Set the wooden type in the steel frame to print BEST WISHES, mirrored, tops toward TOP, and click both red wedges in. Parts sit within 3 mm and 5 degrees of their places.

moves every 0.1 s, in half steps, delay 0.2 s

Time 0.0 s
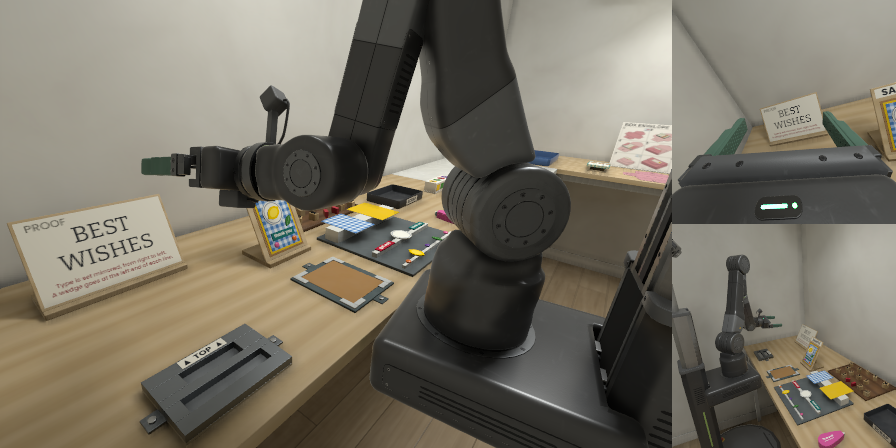C521 R444531369416515552554526580110e510434352

hold
B499502495
B497509482
R502500500 B494517465
B492525450
B491530439
B490532434
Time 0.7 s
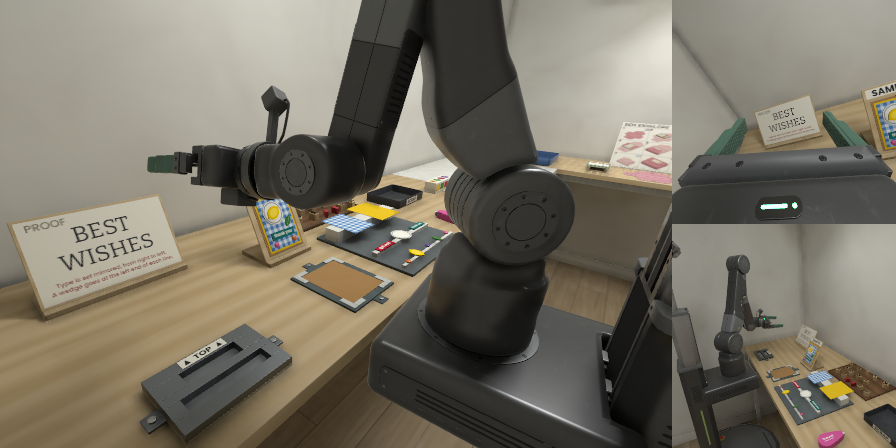C521 R445531373420515558560527575110e509434352

B490532434
B491529440
B493524450
B495517465
B497508483
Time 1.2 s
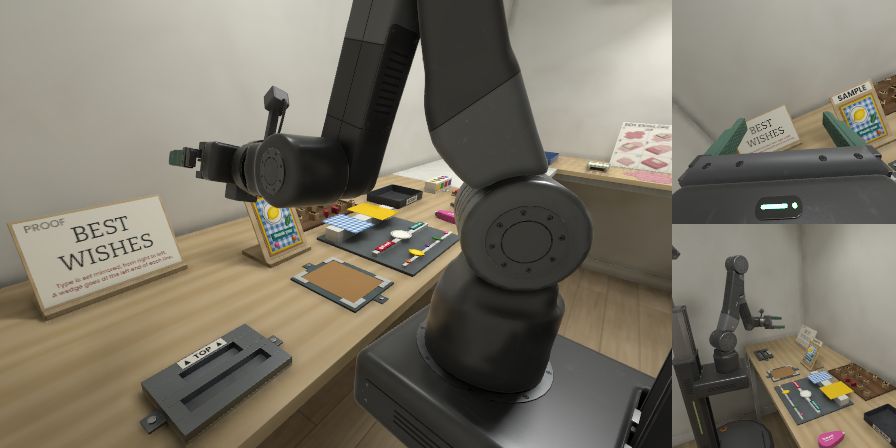C521 R450531383436515575576526559110e507434348

hold
R503498503
hold
hold
hold
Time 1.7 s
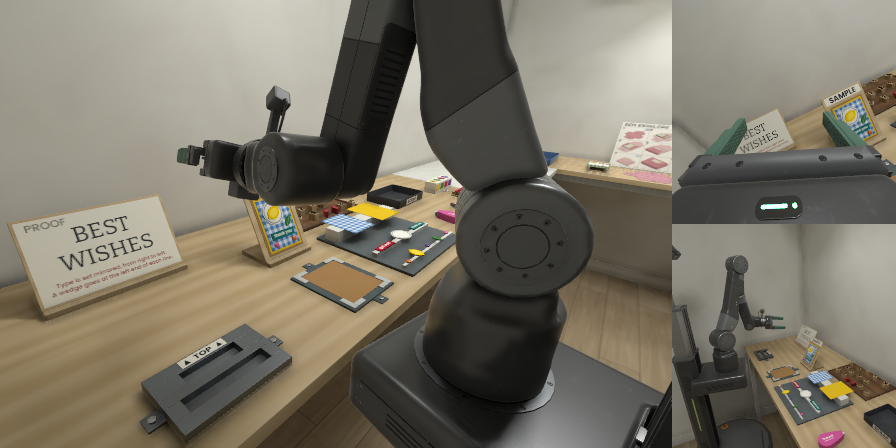C521 R451531386440515578579526556110e506434347

hold
R503490522502508500460
R505480548506518499460
R509470580508530498460
R511464608509542496500
R511464625506550492460
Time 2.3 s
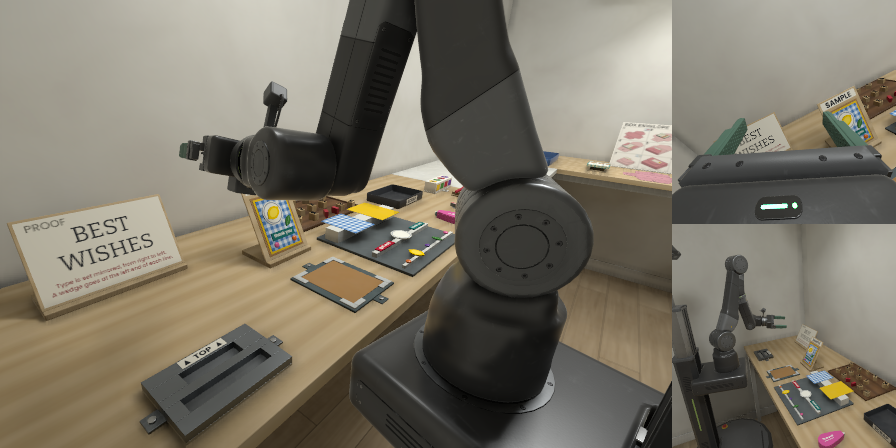C521 R451529390445514582582525551110e507433347

R512470631502552489460
R513478633496554491469
R515488632490554492500
R512506631482552492500
R513522626476550493500
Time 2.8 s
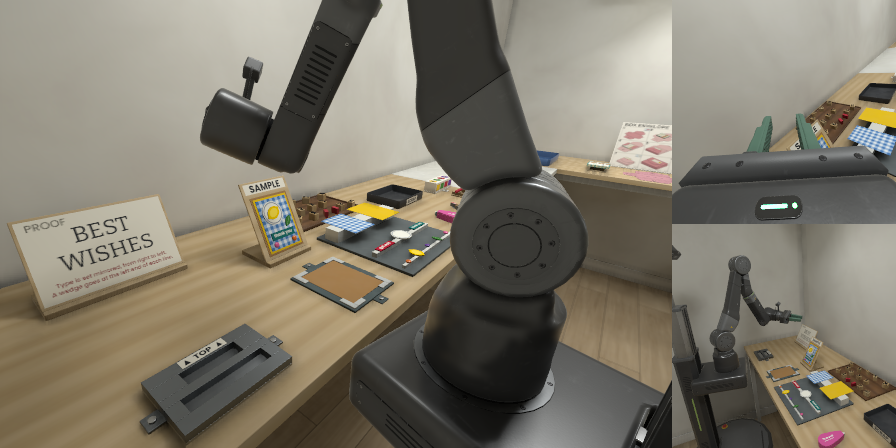C521 R454521423486514598598517512033e506435353

R512540622470546497500
R511552619465540500500
R510564613462536505500
R511570608461530509500
R510576604462524515500
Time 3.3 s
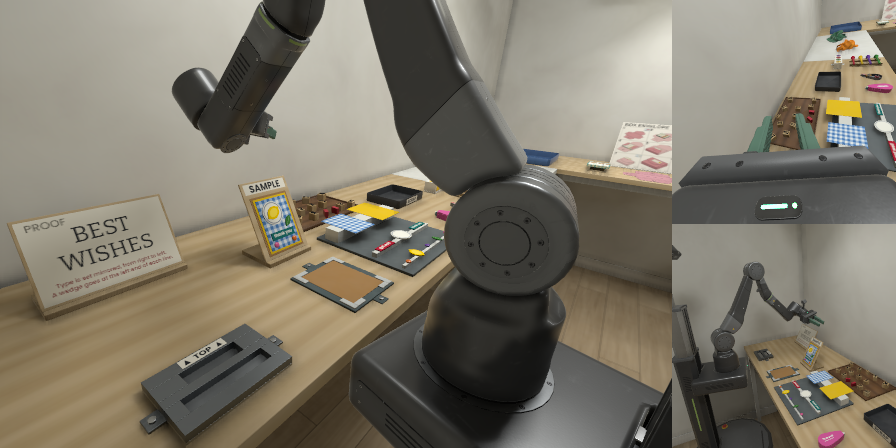C521 R456528457529536588593509466033e494445368

R512580602461520519500
R510588596464516521500
R508596586466510520500
R506600568468506520500
R506598550471502517500
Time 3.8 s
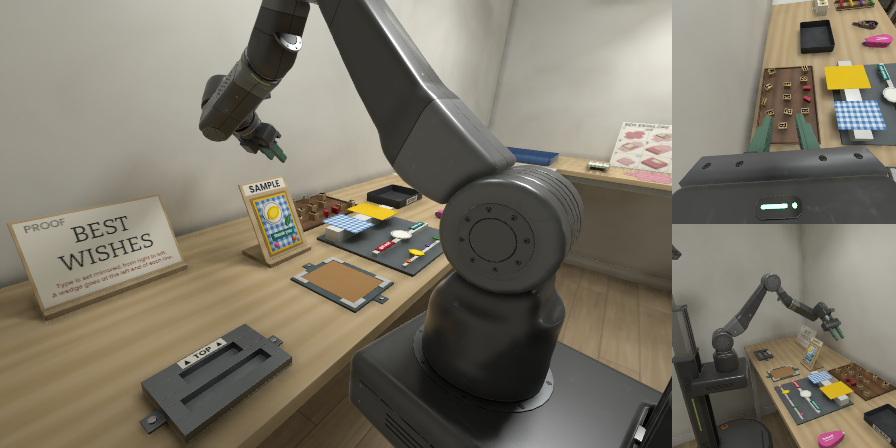C521 R459550485539569561582504443033e486462390

R504584526478498513500
R501566506483498508500
R501544498491498504500
R500528498
R501512498
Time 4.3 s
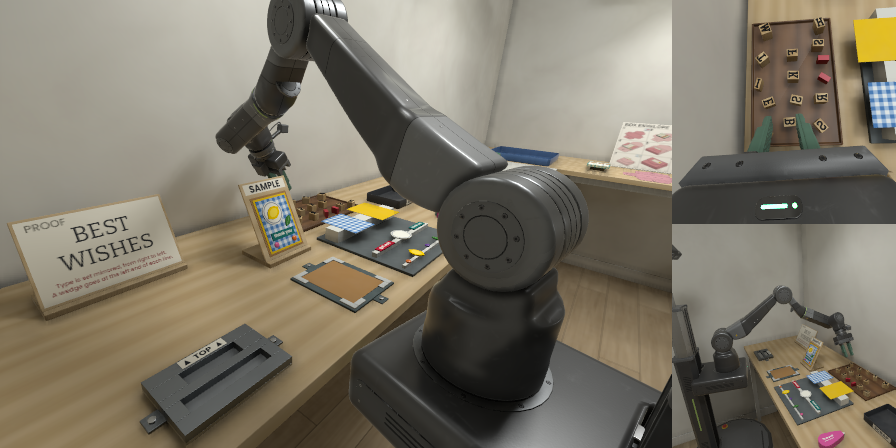C521 R460574497530586542581500441033e484479404

hold
hold
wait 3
R501496498
hold
hold
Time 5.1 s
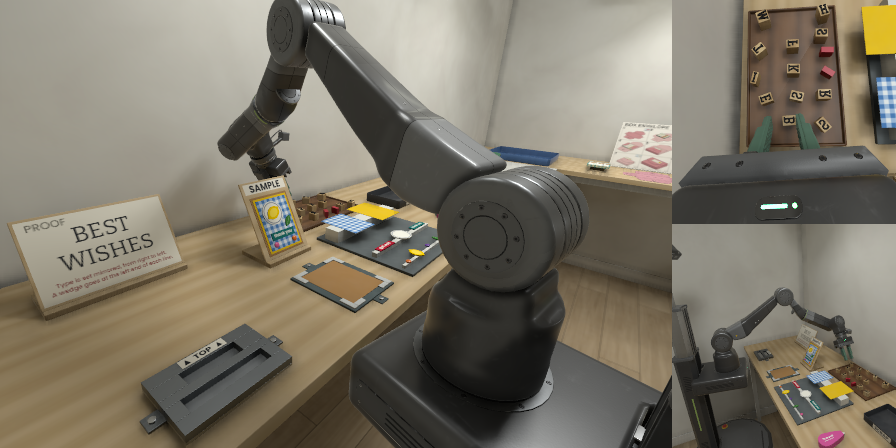C521 R460578497529587541581500442033e484481405

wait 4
R506518501500502500500
R513534501
R515538501500502500500
R510524500500502502500
R506512499
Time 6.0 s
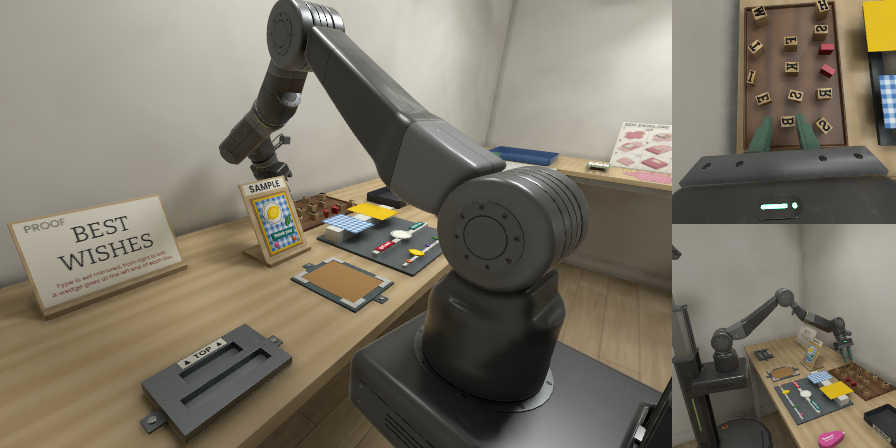C521 R461582497530587540581500441033e484483407

R504504499
hold
hold
hold
R501506498500502500500
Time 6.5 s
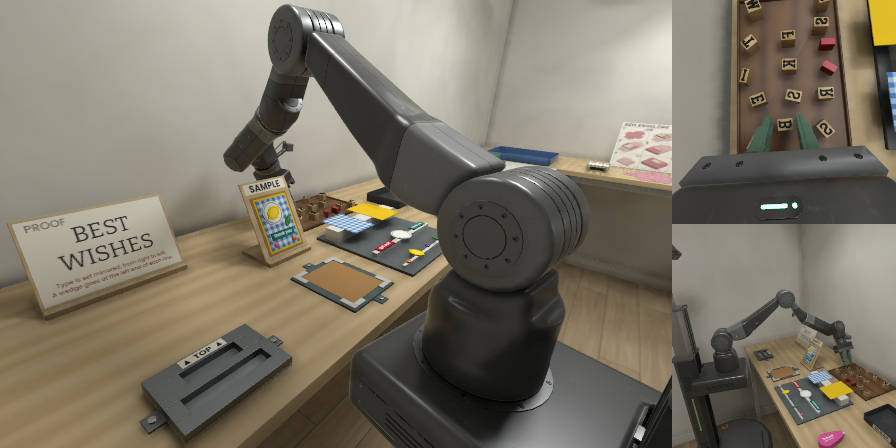C521 R462585497530587540580500440033e484484408

R503512497
R502518500
R502518500
R501514498
R501508498
hold
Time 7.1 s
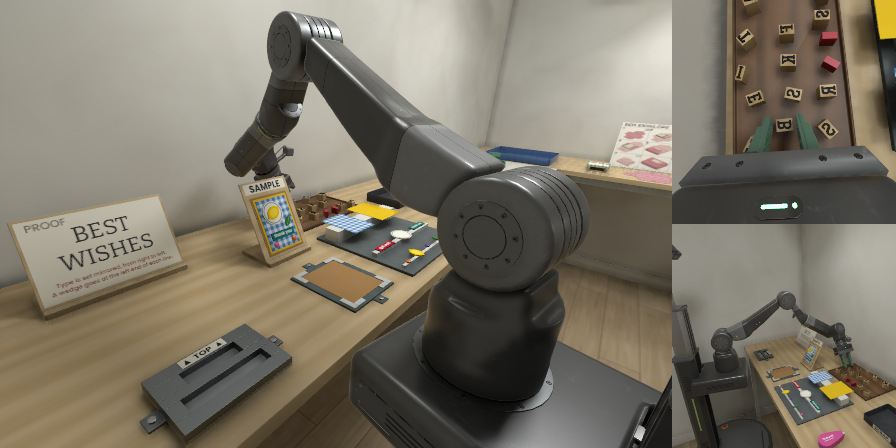C521 R463589497530587540580500439033e483486409

hold
hold
R501498498500500500485
hold
hold
hold
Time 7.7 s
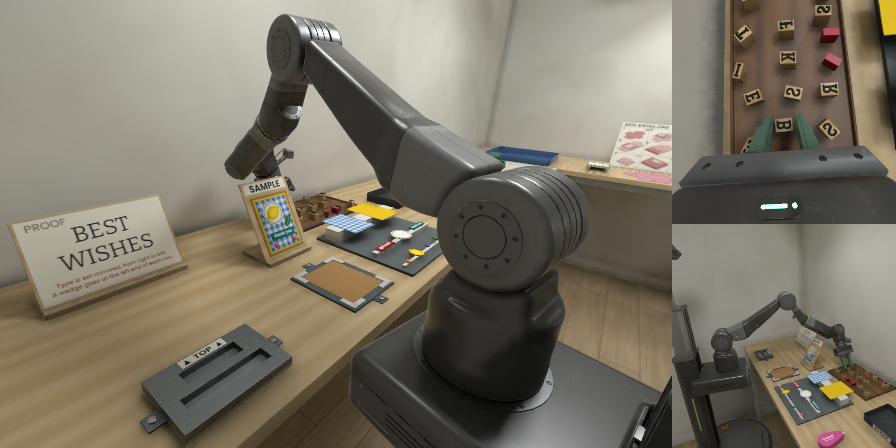C521 R463590497530587540580500439033e483487409

hold
R500498500500500500493
R500488500500500500504
R501470498
R501446498502502501500
R501426498505506505500
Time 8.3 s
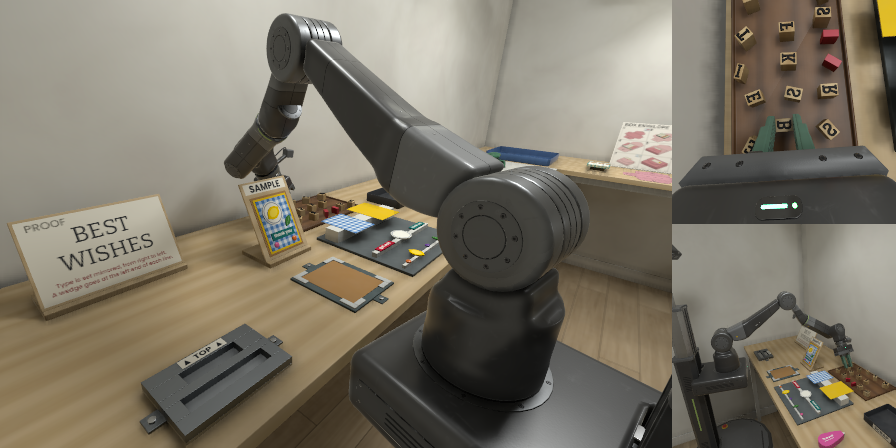C521 R462589497530587540580500439024e483487409

R500406492507508511500
R500386482510510514500
R500376467512512516500
R502378448510512516500
R501390428506510515500
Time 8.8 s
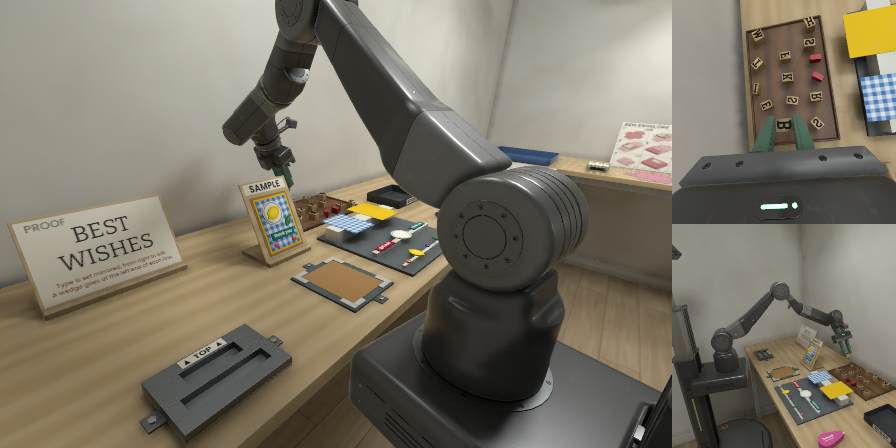C521 R462565495525586543575511435024e488472402

R499404410503508514500
R500418397503506514500
R500428387501506514500
R501436383501504512500
R500444379499504513500
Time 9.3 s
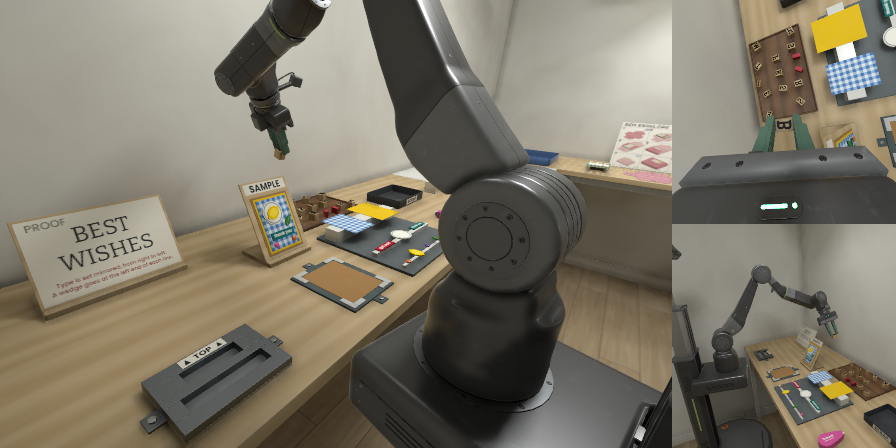C521 R463538472516587547567525430024e499448381

R500452377499504515500
R499458375499502515500
R500470370497498513500
R501482366495496512500
R499494365494496510500
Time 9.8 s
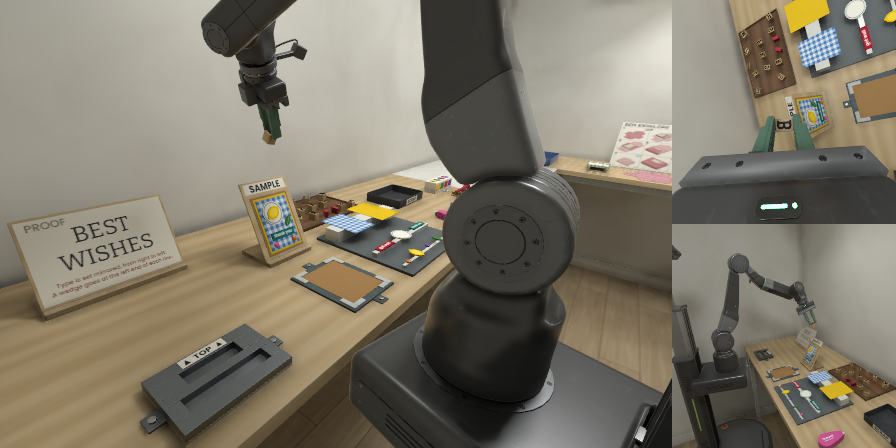C521 R462525439506588547561534429024e515432357

R499508365494494508500
R499522367491492504500
R500534370490490502500
R499544373489488498500
R497552375488486495500
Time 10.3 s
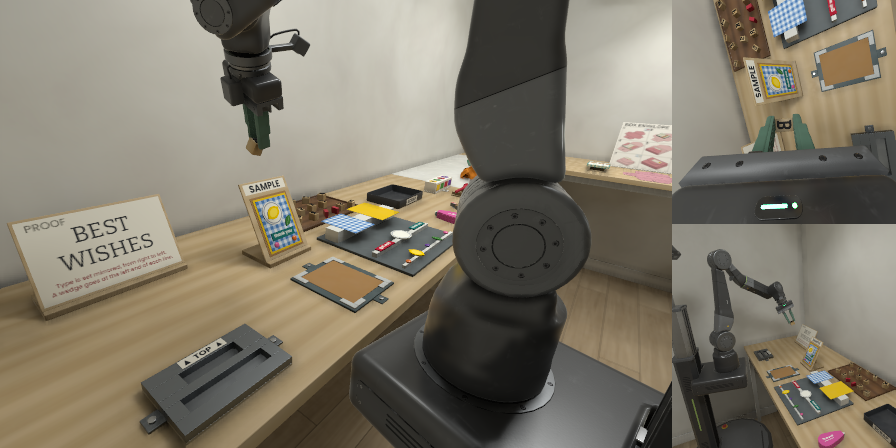C521 R463526403497591542563534430024e531427340

R498560377489486490500
R499568381491484488500
R498578387494484483500
R497586398496488476500
R498598412500492473500
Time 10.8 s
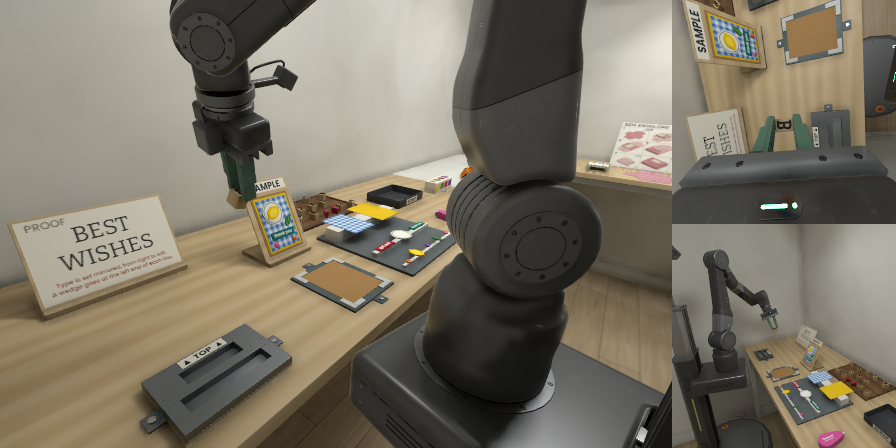C521 R463542371500594535574524437024e531426335

R498612429501496471500
R498616449503500470500
R499612471504504472500
R501594487504508481500
R503572495503508487500
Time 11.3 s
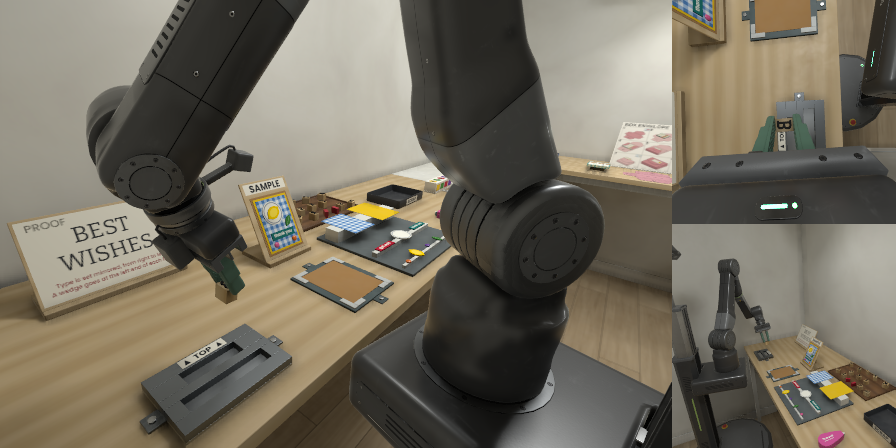C521 R462570351522590538580506440024e500436325

R502548500503504493500
R502530500
R500516500
hold
hold
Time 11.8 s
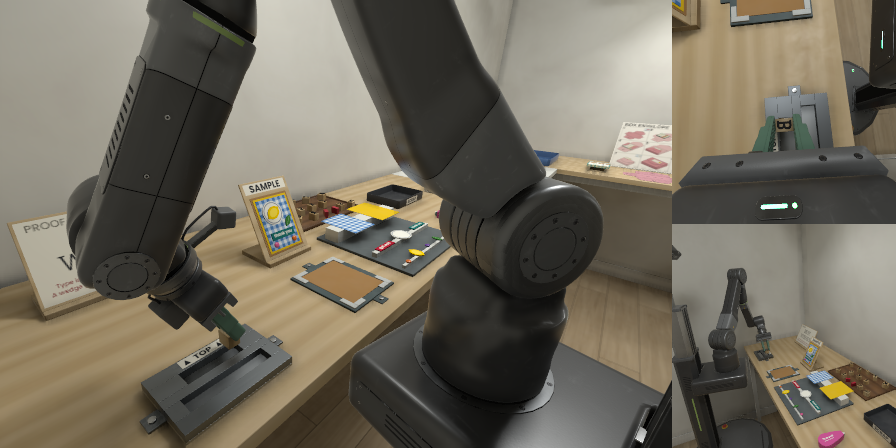C521 R462585350532587539577500437024e479449320

hold
hold
hold
R503500503
hold
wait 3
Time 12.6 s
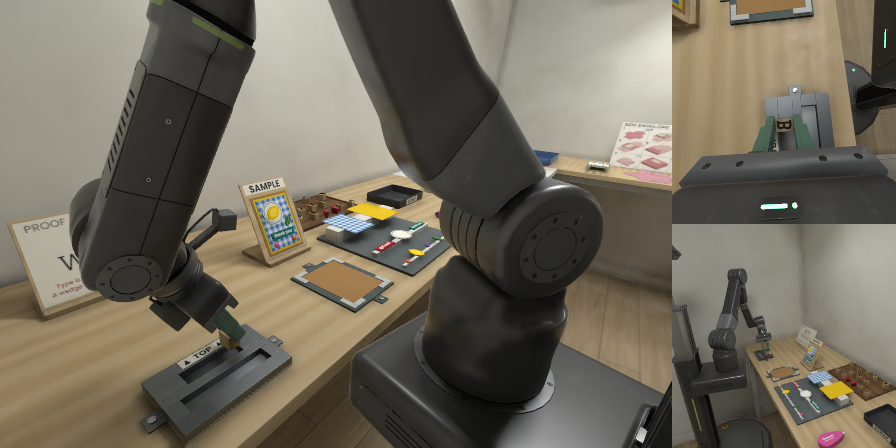C521 R462585351531587539578500437024e479450320

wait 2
R502502500
R503506497
R503508497
R502510500500502500500
R502510500
R502510500
R502510500
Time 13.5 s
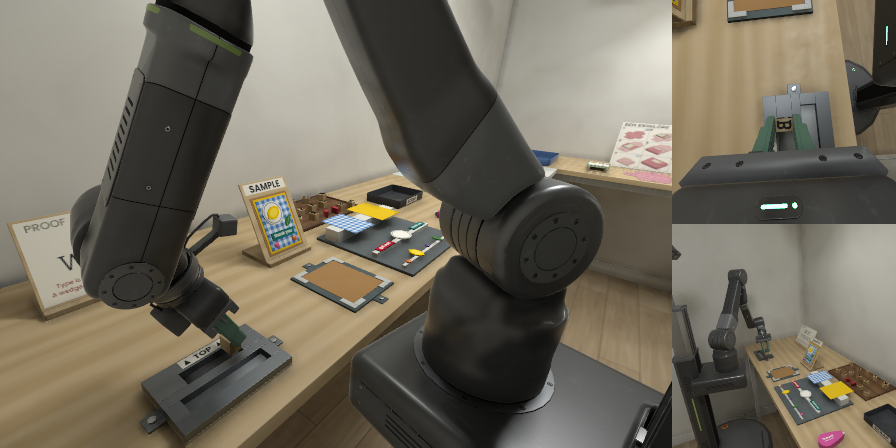C521 R463587350532587539577500437024e477451320

R502510501
R503510503
R503508503
R505504505
hold
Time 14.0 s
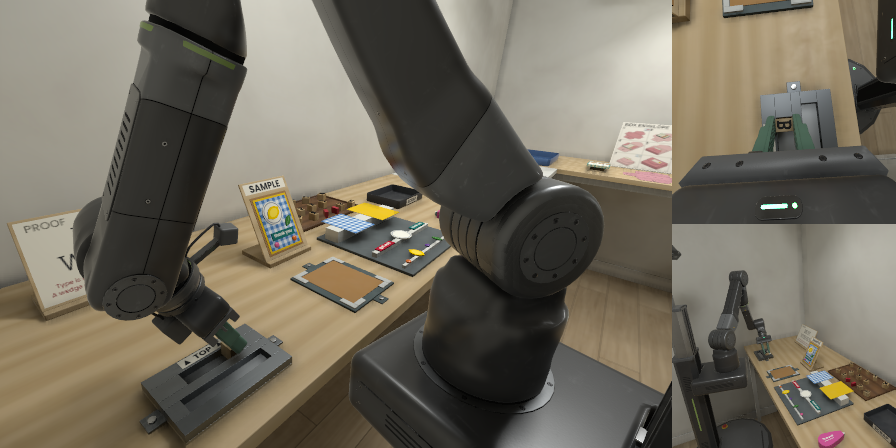C521 R463590350532587539577500436024e475454319

hold
hold
R502500501
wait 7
R502500500500500500510
R502500500500500500509
hold
hold
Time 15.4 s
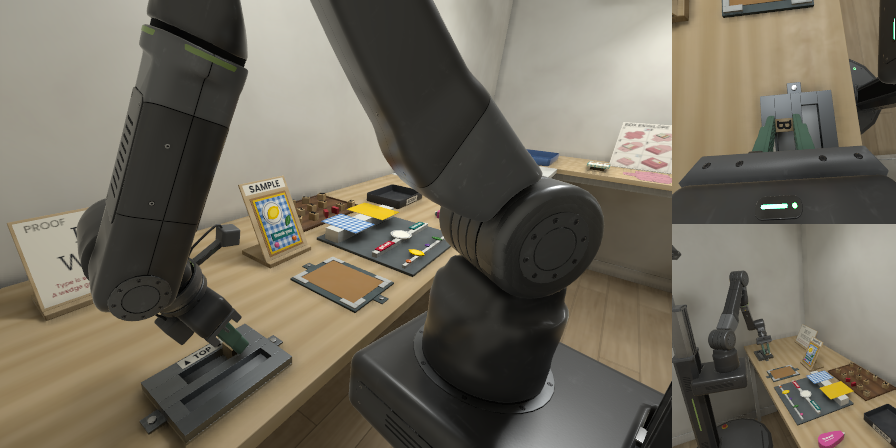C521 R463591351532587539577500436024e475454319

R500494502
R500478502
R505458505
R516434517497496505500
R531420536494496510500
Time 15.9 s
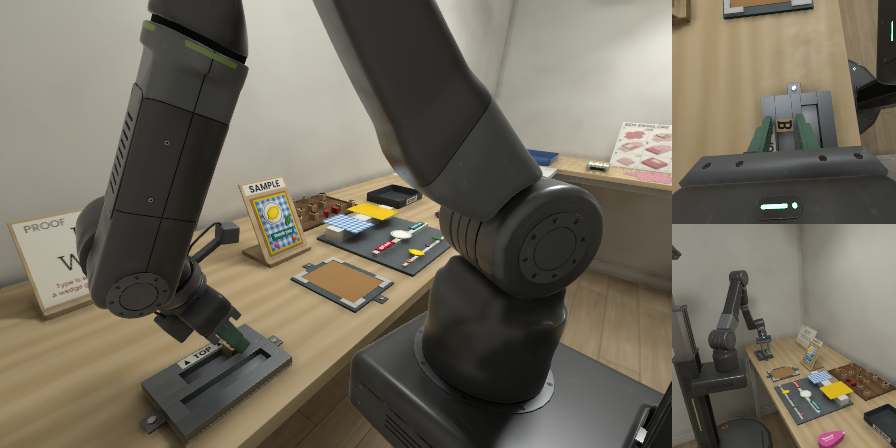C521 R463589351532587539577500436033e476452320

R554424563492502508500
R569438584493508504500
R573452600496512501500
R572460606496516499500
R571466609496520501500
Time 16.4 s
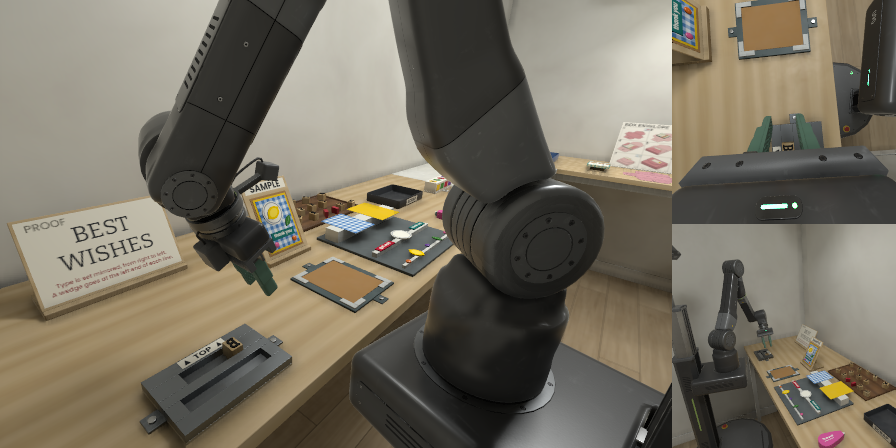C521 R473571363527590533576501435033e498437332

R571470611497522503500
R570472613499522502500
R566472614499520502500
R562476617501518504500
R555478621503516503500
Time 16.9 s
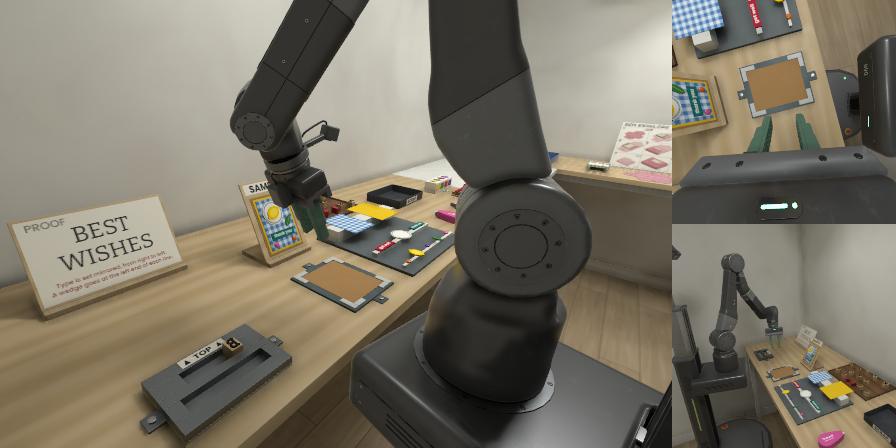C521 R490562390530592525565499424033e514431347

R542482628502510501500
R527488633502504501500
R509494635504496501500
R493498637506490499500
R474504635506484499500
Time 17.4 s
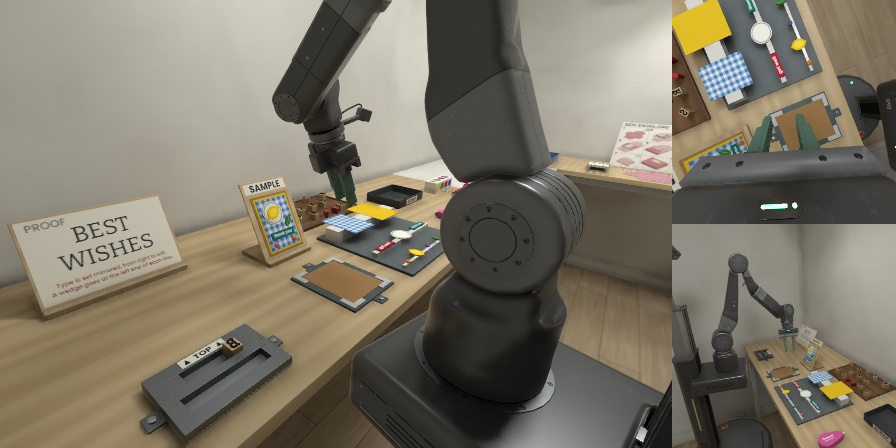C521 R505556426530593520554500416033e518433362

R457512631506480499500
R442516627505474497500
R432520621505472497500
R427522618505470497500
R424524614507470496500
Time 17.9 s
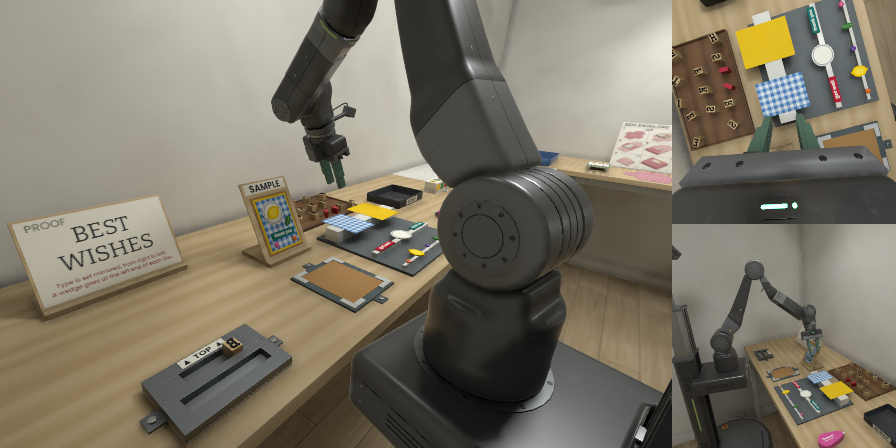C521 R497558461527592528567502425033e510443382

R422528613510472498500
R419532611510472498500
R419540610510472498500
R419548601510474498500
R425558583507476496500
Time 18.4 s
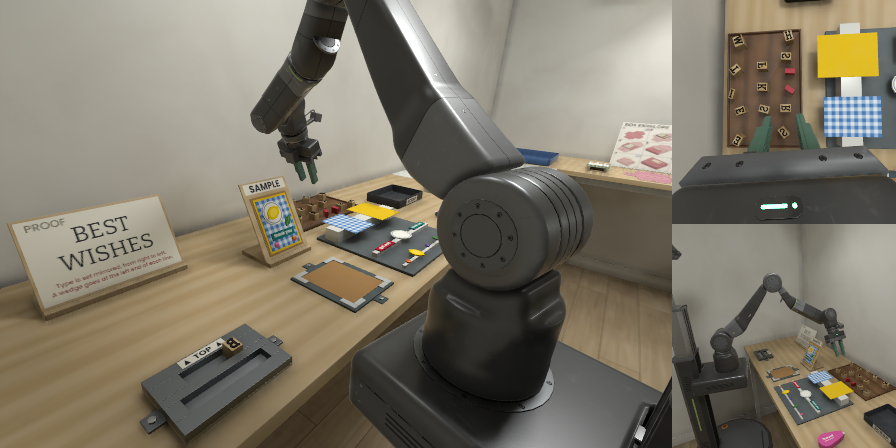C521 R477564492522589539584504445033e498462400

R439566562505480495500
R463566533503486495500
R484558512501490494500
R496540501499494496500
R498526499
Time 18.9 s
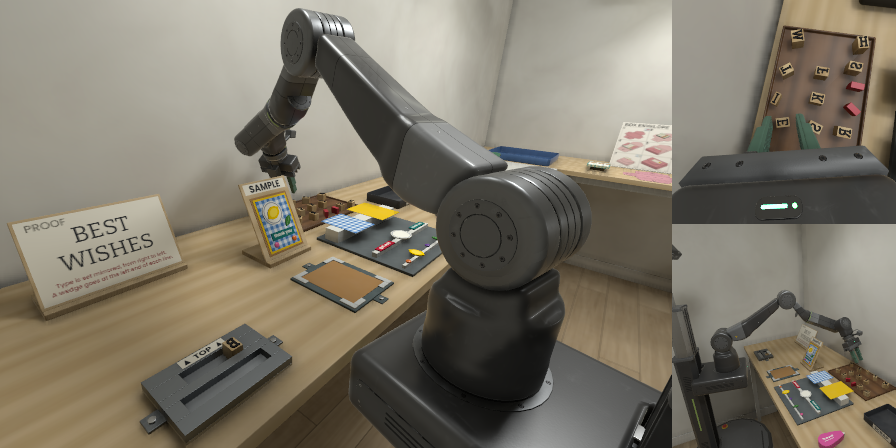C521 R461578511517587546592502461033e488486412

R500510498
hold
hold
hold
hold
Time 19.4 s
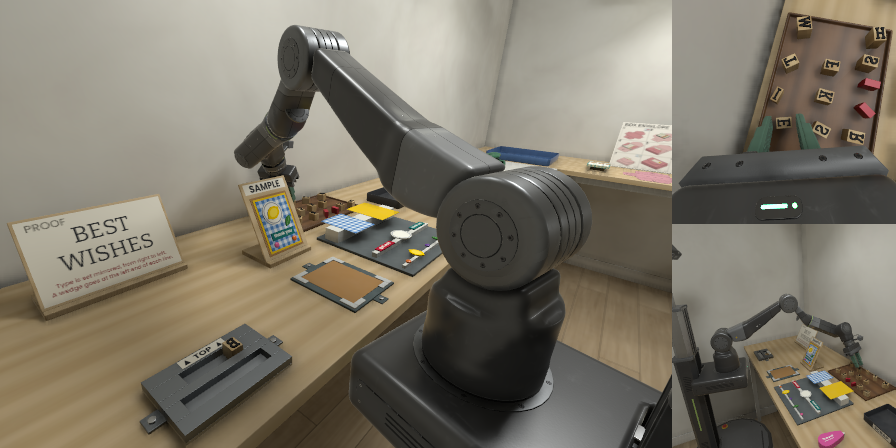C521 R460586512518587547594500465033e487490413

hold
R499498496
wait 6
R500506498
R500514498
R500518500
R502516500500502500500
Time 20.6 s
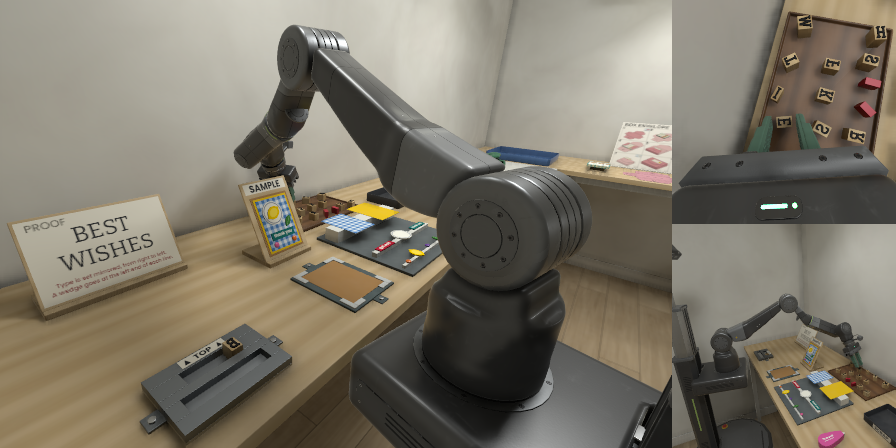C521 R460586512518587547594500465033e486490413

R501512498
R501506498
R500502498
hold
hold
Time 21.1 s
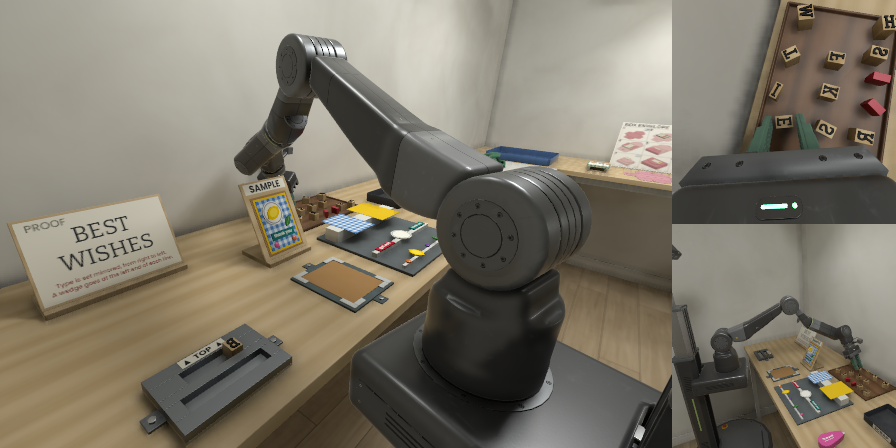C521 R460590512518587546593500464033e486493414

R501498498
R501498498500500500485
hold
hold
hold
R501496498
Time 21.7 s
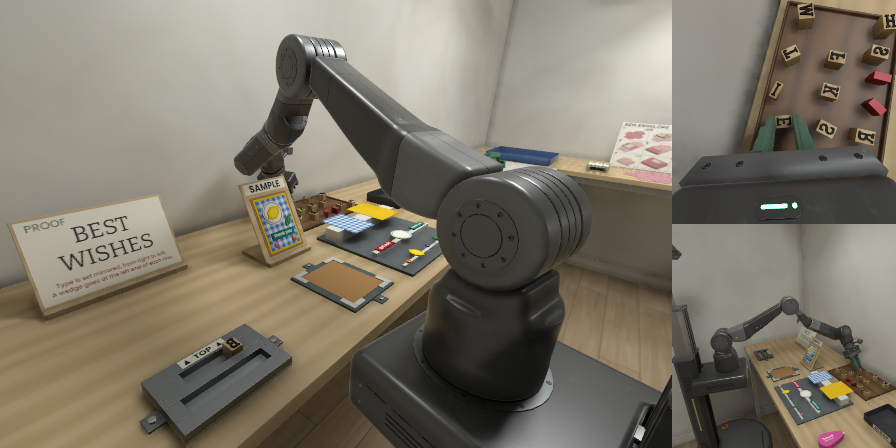C521 R460590512518587546593500464024e485493414

R501480498500500500493
R501458498500500500504
R503434495503504503500
R509420488504508507500
R532416462500514508500
R558420433495520505500
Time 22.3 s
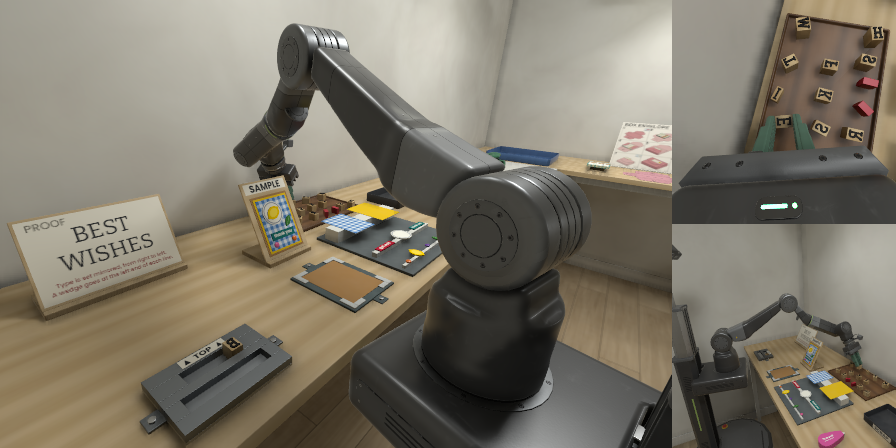C521 R460583512518587547593501463024e487488413

R571432409493522504500
R574450396490524502500
R574464388490526502500
R573470384490526502500
R573472382492528502500
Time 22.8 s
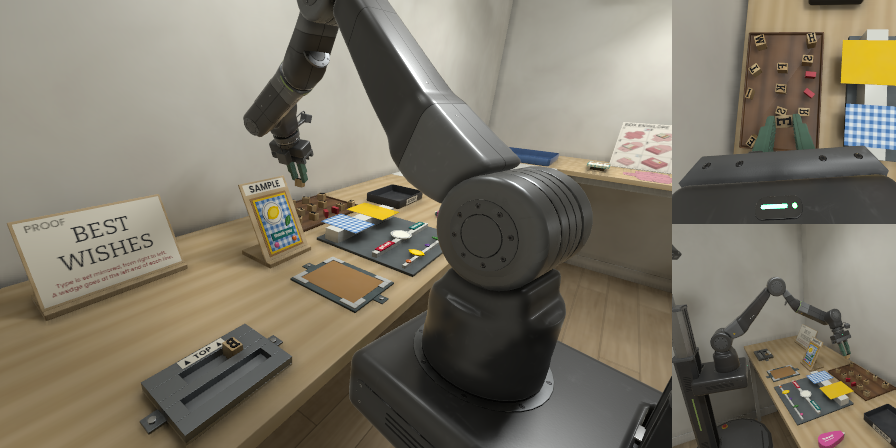C521 R474564493520589541585504447024e497463400

R571474381492528502500
R566476380492528502500
R563480376494526501500
R554484372494524501500
R543486369494522499500
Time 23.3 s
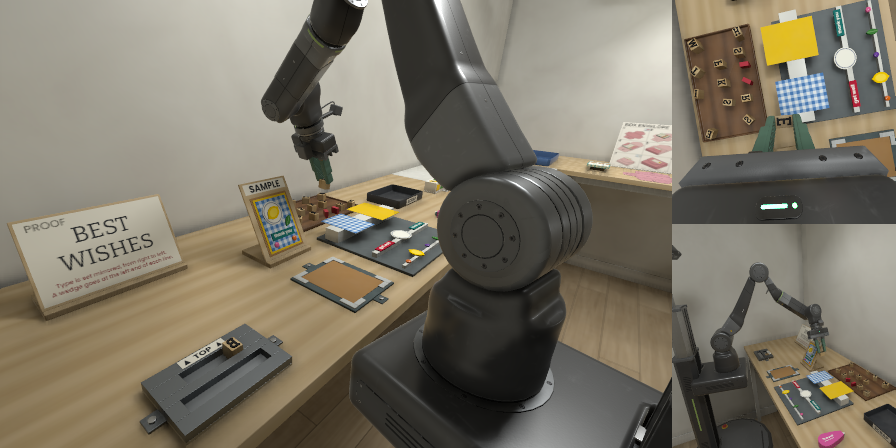C521 R493556462527592529569503428024e509444382

R526490366496516499500
R512496366498510499500
R495504364498504499500
R479508367497498497500
R463514371497490497500
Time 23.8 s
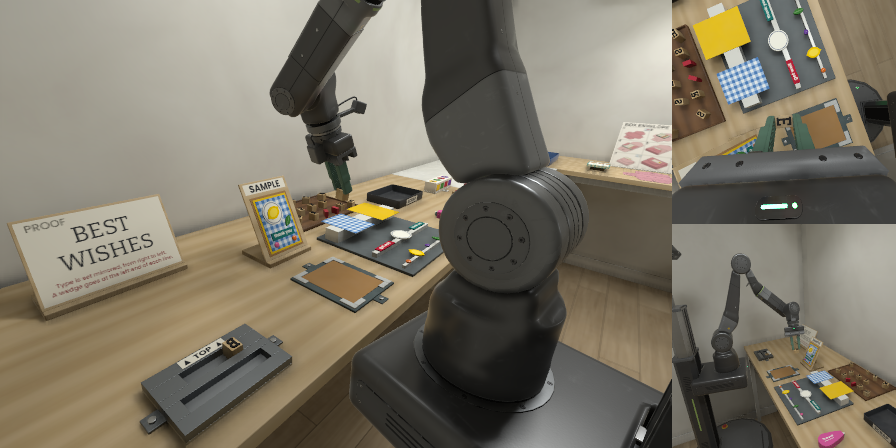C521 R503553428531593522556501417024e518433362

R452518376497486497500
R441520382499484496500
R434522386500480498500
R430526387501480498500
R430528387501480498500
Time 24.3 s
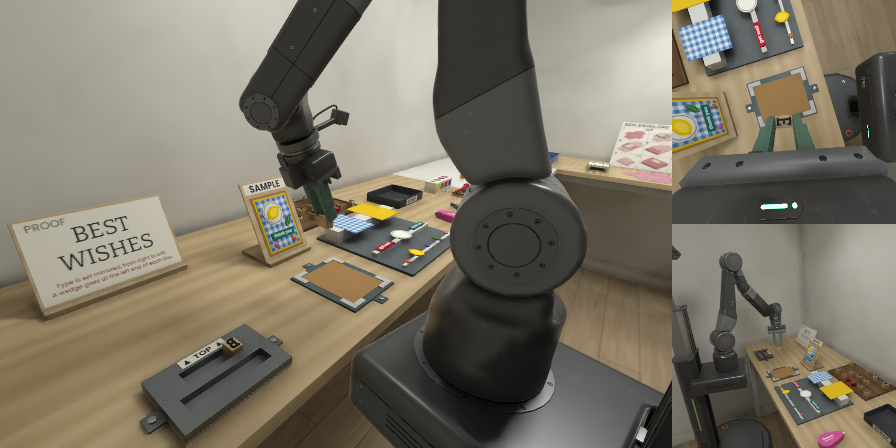C521 R493557394532592524564499423024e517430346

R429530389502480500500
R427534392504484501500
R426540396504488501500
R426548402504490501500
R434560419504494499500
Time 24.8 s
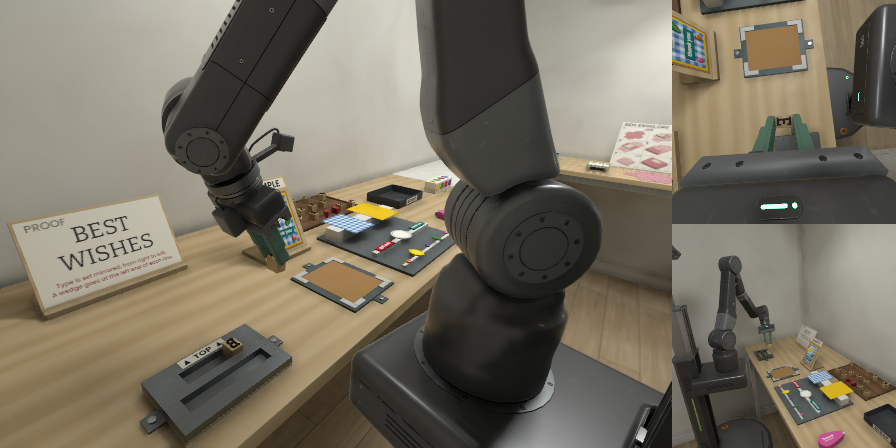C521 R474564365528590533576500435024e504434332

R446568437503500495500
R467566465503504495500
R489556488503504495500
R500540500501502498500
R502524500
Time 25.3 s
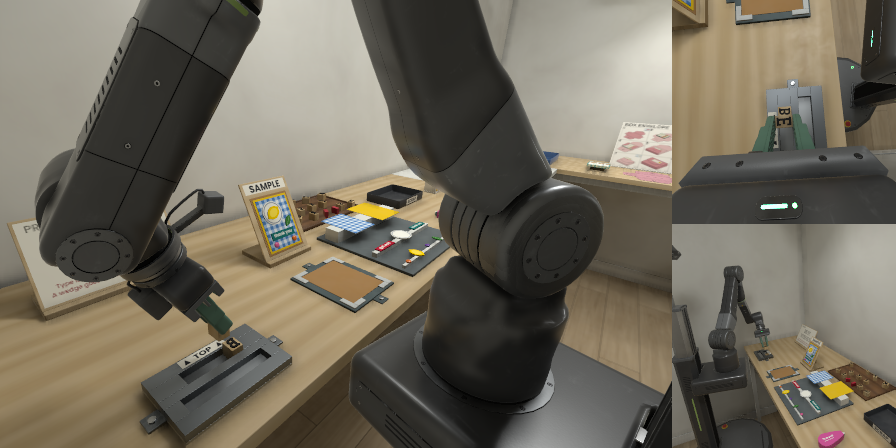C521 R459580346530587538578501437024e483447318

R502510500
hold
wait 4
R500500502
hold
hold
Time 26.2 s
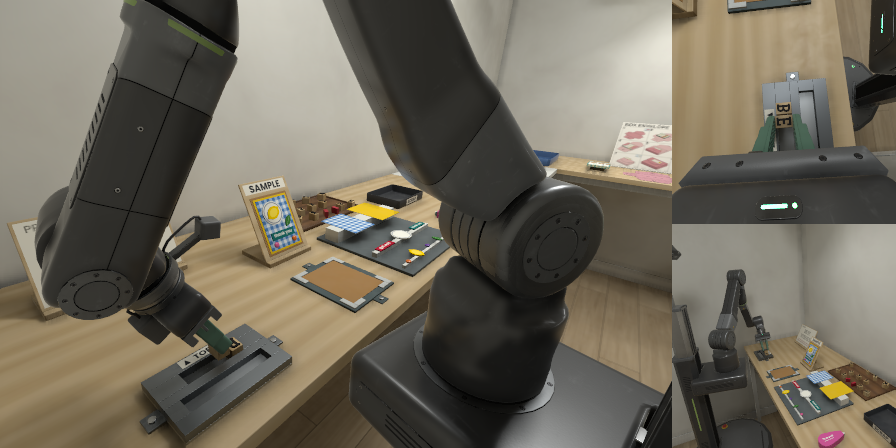C521 R459586345531587539577500437024e478452317

R502498501
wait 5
R502502500
R502504500
R502508500
R502510501
